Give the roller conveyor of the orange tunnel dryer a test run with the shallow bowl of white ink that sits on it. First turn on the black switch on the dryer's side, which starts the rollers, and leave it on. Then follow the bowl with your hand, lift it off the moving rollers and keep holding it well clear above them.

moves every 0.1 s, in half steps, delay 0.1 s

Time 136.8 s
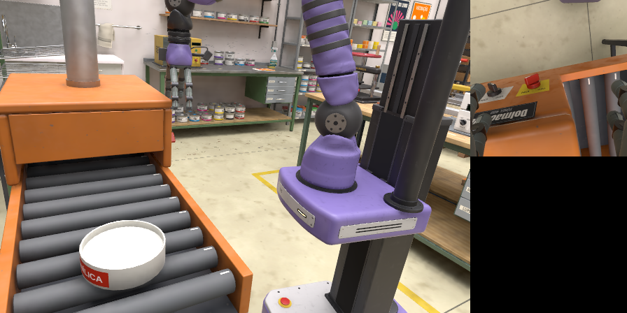C521 R465548479500600500531500405126t518426647i518574647m482574647r482426647e542459463

hold
Rt500498499i500503499m500503499r500497499
Rt500490495i500510495m500510495r500490495
Rt500481488i500520489m500520489r500480489
Rt500477483i500524484m500524484r500476484
Rt500482485i500519486m500519486r500481486
Rt500492492
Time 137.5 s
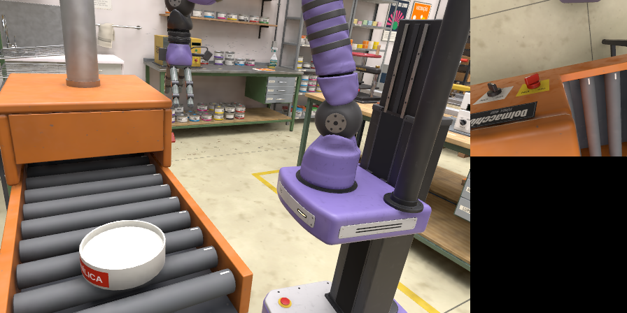C521 R465548479500600500531500405126t518404632i518595634m482595634r482405634e542459463

hold
hold
R502500501i500499500m500499500r500501500
R505498504497504500500t500506505i500493504m500493504r500507504
R510496510493506499500t500512510i500488508m500488508r500512508
R516494518487510500500t500512510i500487508m500487508r500513508
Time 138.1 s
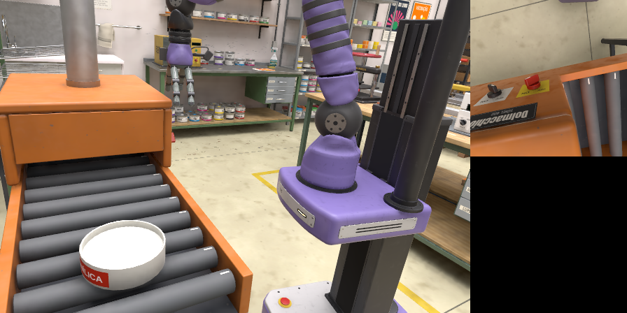C521 R465548480500600498529499404126t518403630i518596633m482596632r482404633e542459463

R521494525482516500500t500512509i500488508m500488508r500512508
R526494529477522499500t500511508i500490507m500490507r500510507
R527496533473524498500t500511507i500488507m500488507r500512507
R526498532472524500500t500510506i500488506m500488506r500512506
R523500532472526500500t500509503i500488504m500488504r500512504
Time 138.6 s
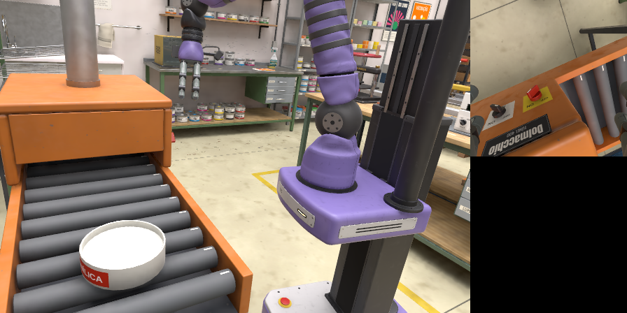C521 R472546487497597476509476403126t518423645i518576645m482576645r482424645e545459468

R520504529470526499500t500508501i500490501m500490501r500510501
R516506528470524499500t500506500i500488500m500488500r500512500
R511508527472524500500t500504500i500488500m500488500r500512500
R508510525472526500500t500505500i500488500m500488500r500512500
R507514524472526500500t500509500i500488500m500488500r500512500
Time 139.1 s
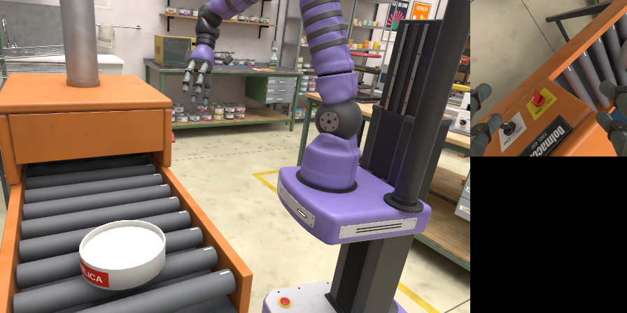C521 R476547493489588454489453413110t518433647i518559647m482559647r482441647e544460475

R505514522473524498500t500510500i500488500m500488500r500512500
R502516520473524498500t500509500i500488500m500488500r500512500
R500518518472526500500t500509500i500488500m500488500r500512500
R498520519470526499500t500509500i500488500m500488500r500512500
R496520517470524499500t500510500i500488500m500488500r500512500
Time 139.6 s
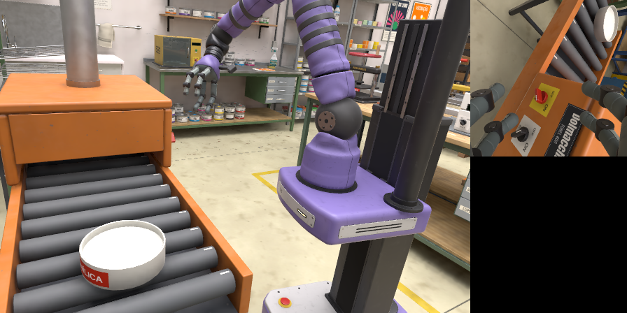C521 R476551498476573436470432434076t518448647i518541647m482541647r482459647e541465485

R494524516472524500500t500510500i500488500m500488500r500512500
R493524515472526500500t500510500i500488500m500488500r500512500
R491524514472526500500t500511500i500489500m500489500r500511500
R489526514472526500500t500512500i500495500m500495500r500505500
R488526511472526500500t500512500i500496500m500496500r500504500
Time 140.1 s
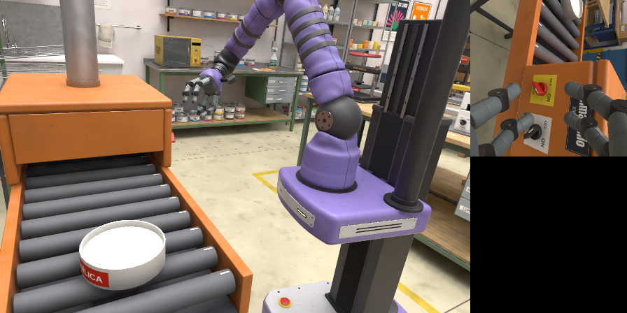C521 R473557502460554426457417464042t518465647i518523647m482523647r482477647e538471496

R488528511473524498500t500512500
R487528510473524498500t500508498i500486496m500486496r500514496
R485528511472526500500t500502500i500499500m500499500r500501500
R485528511472526500500t500501500
R485530511472526500500
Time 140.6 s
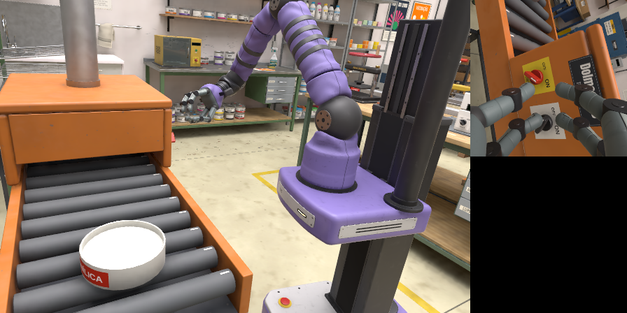C521 R469565506440531426452412502024t518478647i518518646m482518646r482482646e536481509

R485530509472526500500
R487530510472526500500
R487528510473526498500
R487528510473526498500
R488528508472524500500
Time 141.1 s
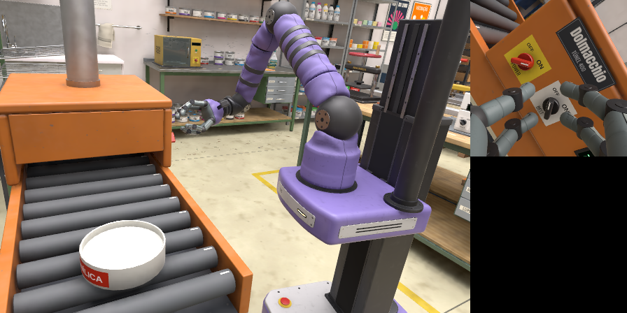C521 R465572509425515436455417533025t518479646i518520647m482520647r482480647e535489516

R488528508472524500500
R490524510476522498500
R494518508480518499500
R496512505486514501500
R497508503492510501500
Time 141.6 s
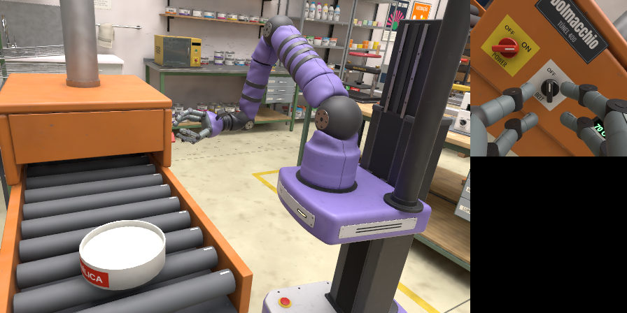C521 R462578512413501450465427559025t518479646i518520647m482520647r482480647e535498524

R499504502496504499500
hold
hold
R487502494
R472504490
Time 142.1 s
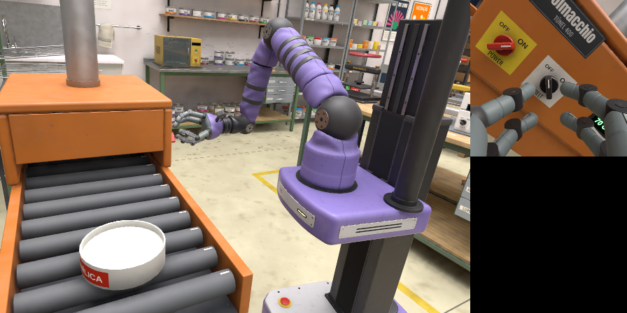C521 R461579512412500453466429562025t518479646i518520647m482520647r482480647e535500525

R463504485
R461504481t500502500i500497500m500497500r500503500
R466502482t500505500i500495500m500495500r500505500
R475500487500502500500i500495500m500495500r500505500
R486500491t500505500i500495500m500495500r500505500
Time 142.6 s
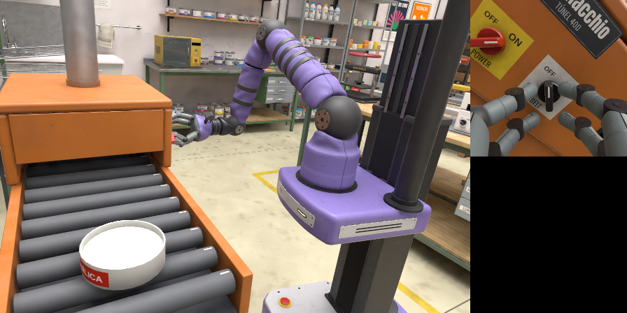C521 R451580508412500453467429562017t518483646i518516647m482516647r482484647e530502523

R494500495t500505500i500495500m500495500r500505500
Rt500505500i500495500m500495500r500505500
Rt500505500i500500499m500495500r500505500
Rt500505500i500501499m500495500r500505500
Rt500499500m500495500r500505500
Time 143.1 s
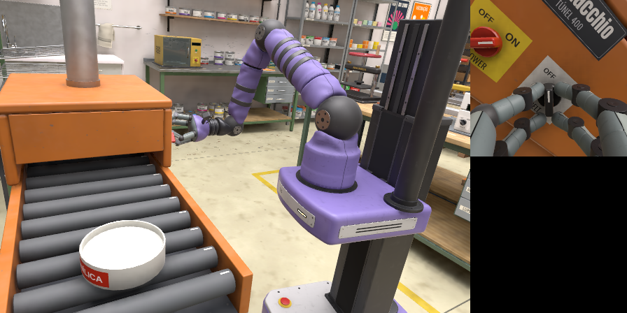C521 R450580507412500453467429562009t518490647i518514647m482509647r482491647e529502523

Rt500501500i500498500m500499500r500501500
Rt500513494i500481492m500483491r500517491
R498498499497500497500t500526485i500465479m500467477r500533477
R498500499475500487500t500529482i500460474m500464473r500536473
R500502500450500472500t500531480i500457470m500462470r500538470
R501502498429500460500t500532479i500456468m500460468r500539468
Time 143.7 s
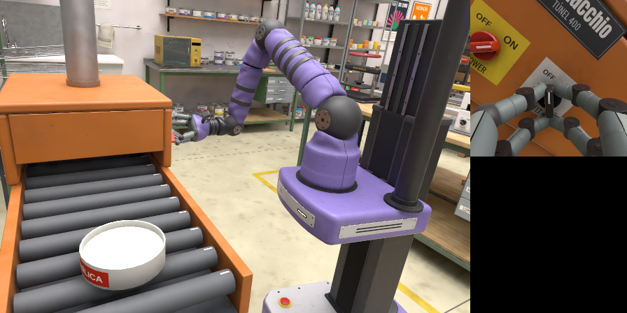C521 R450580507412500453464436568006t518491646i518513646m482505645r482495645e529502523

R503502497414500450500
R503500497405500445500t500531479
R503500497399500443500
R503498497398500442500t500529481i500458471m500463472r500537472
R503498497401500444500t500524486i500465478m500469479r500531479
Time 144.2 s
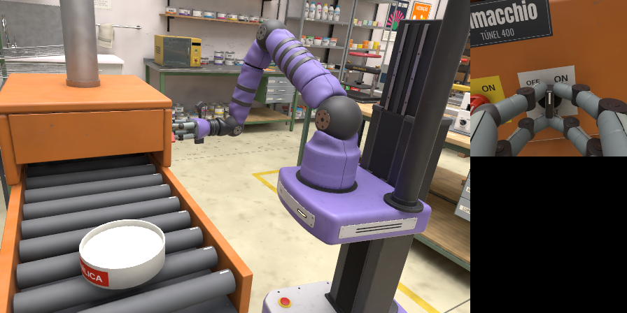C521 R451580506412500453454522586005t519492646i518513646m482504645r482495645e530502523

R503498497411500450500t500527483i500461474m500466475r500535475
R506496499429498460500t499524486i500464478m500469479r500532479
R526498506458498476500t500516490i500474485m500479486r500521486
R548498511486496489500t501500498i500494496m500498497r500499498
R572494507516486493500t501489500i500508499m500513501r500482502
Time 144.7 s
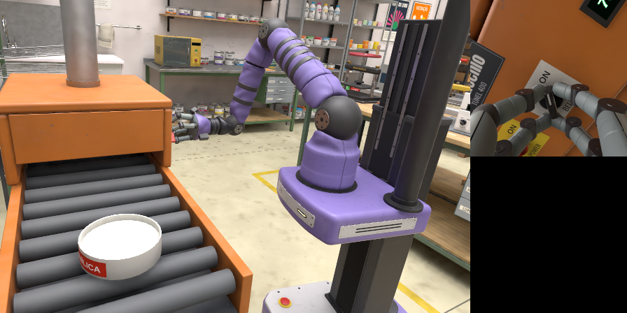C521 R451579506412500453475585546007t516490646i518513647m482507646r482497644e532500524

R575486494539472493500t501484502i500515502m500516502r500482502
R570482462552460493500i500514503m500514502
R576478433558452493500i500506501
R573476402559448491500
R559478381558446493500
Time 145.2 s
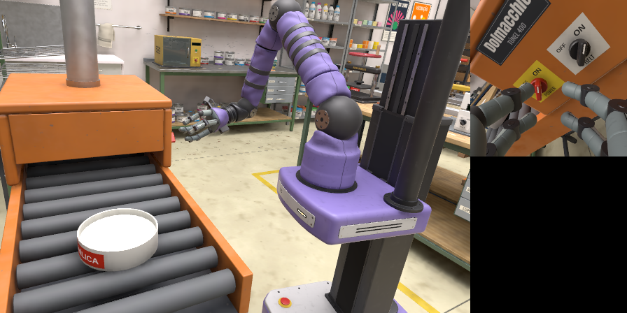C521 R474576495431530434464565567029t518478646i518522647m482522646r482478646e538479507

R543482362553442495500
R530486354551440495500t500497500i500503500m500503500r500497500
R513494352551440495500t500491500i500509500m500509500r500491500
R496500354551440498500t500486500i500514500m500514500r500486500
R474506362548440501500t500484500i500517500m500517500r500483500
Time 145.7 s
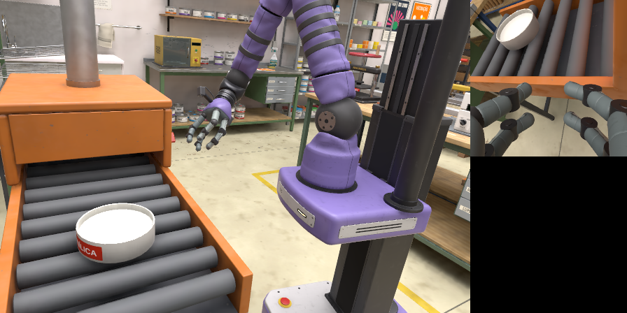C521 R483573461467564430433537565036t518474646i518526647m482526647r482474646e540463481

R455512372547438502500t500483500i500518500m500518500r500482500
R435520384546438504500t500483500i500518500m500518500r500482500
R419524394545438506500t500483500i500518500m500518500r500482500
R404526408545440508500t500483500i500518500m500518500r500482500
R395528419545440511500t500485501i500518500m500518500r500482500
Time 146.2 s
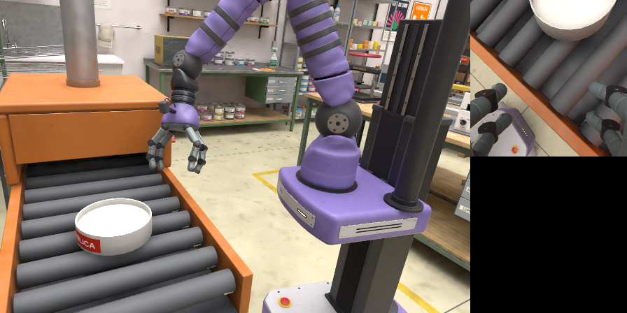C521 R466579426502592461403511522096t518444647i518556647m482556647r482444647e523467456

R391526431543440514500t500484499i500518498m500518498r500483498
R391524441540444515500t500484496i500517495m500517495r500483495
R411516458534458512500t500483492i500517492m500517492r500483492
R442510473522472511500t500483489i500516489m500516489r500483489
R472502490511486506500t500487491
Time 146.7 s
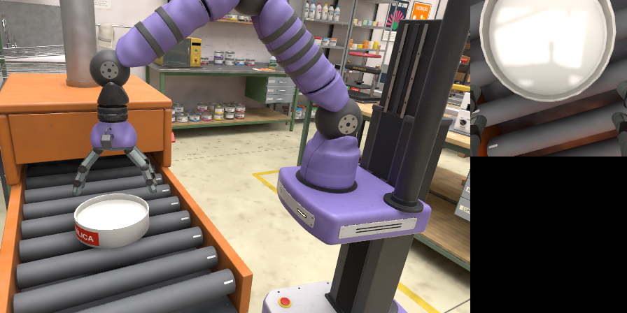C521 R439585411502600497403501476126t518416641i518583641m482583641r482417641e506482436

Rr500494495
Rt500499498i500503498m500503498
Rt500501500
hold
hold
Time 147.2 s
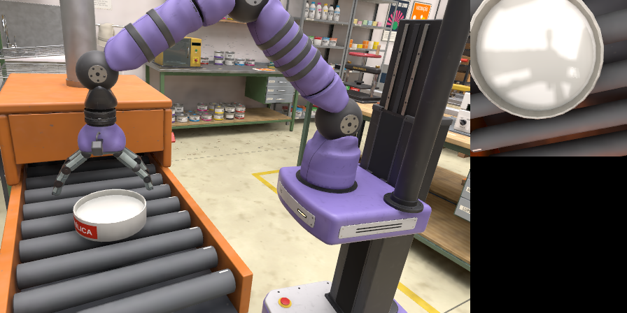C521 R437586410500600500404500472126t518408634i518592634m482592634r482409635e505483436

hold
hold
hold
hold
hold
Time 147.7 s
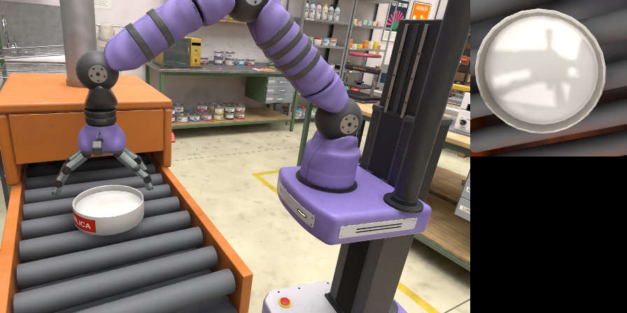C521 R437586410500600500404500472126t518408634i518592634m482592634r482409635e505483436

hold
hold
hold
R497514513t500503503i500496503m500496503r500503503
R492528525t500505504i500495504m500495504r500505504
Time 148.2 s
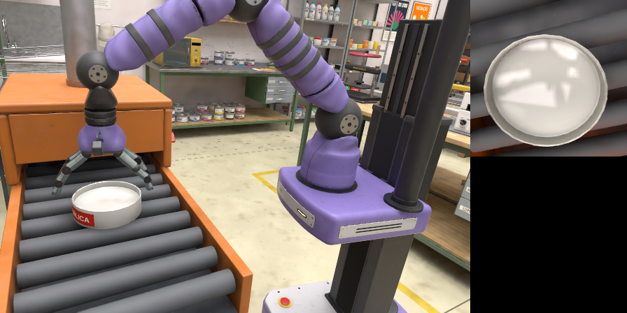C521 R437586410500600500404500472126t518408634i518592634m482592634r482409635e505483436

R489532530t500506504i500495504m500495504
R490530525t500506504i500495504m500495504r500505504
R489524522i500495504m500495504r500505504
R491514521t500504503i500494504m500494504r500505504
R490506518t500503502i500493504m500493504r500506504
